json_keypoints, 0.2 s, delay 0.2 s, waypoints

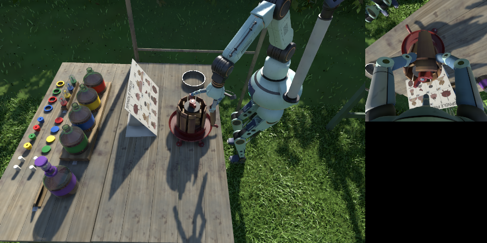R 384 351 301, 7 -1 -100, 84 53 5, 97, tips 0 -30 145, 23 17 147, -96 55 128. Base. Camera 529 1128 1165, 0 -61 -79, -100 -3 3
{"arm": {"points": [376.3, 351.7, 421.0, 334.9, 319.5, 298.3, 433.5, 381.8, 304.2], "thumb": [0.0, -29.8, 144.7], "index": [22.9, 16.8, 147.3], "middle": [-96.3, 55.5, 127.9]}, "base": [0.0, 0.0, 0.000]}

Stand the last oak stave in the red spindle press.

{"arm": {"points": [388.2, 392.1, 366.7, 365.0, 358.5, 242.9, 462.1, 384.6, 259.6], "thumb": [0.0, -25.4, 143.3], "index": [19.4, 11.6, 145.7], "middle": [-97.4, 56.0, 126.6]}, "base": [0.6, -0.3, 0.000]}
